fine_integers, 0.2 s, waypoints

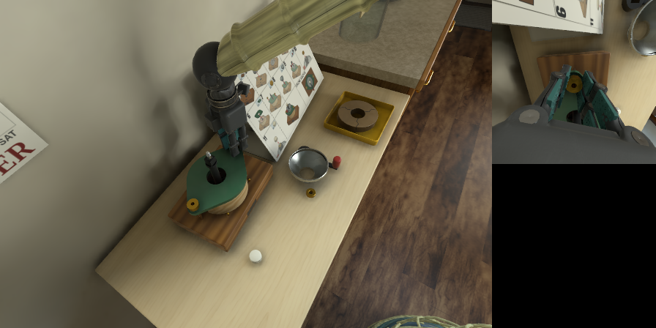R 857 -119 141, 0 0 -100, -97 25 0, 23. Camera 526 183 675, 41 -41 -82, -80 -58 -12
85749,-11943,14138,19190,-24825,40,2303

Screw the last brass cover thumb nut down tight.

85690,-11913,14126,12913,-28606,83,1883
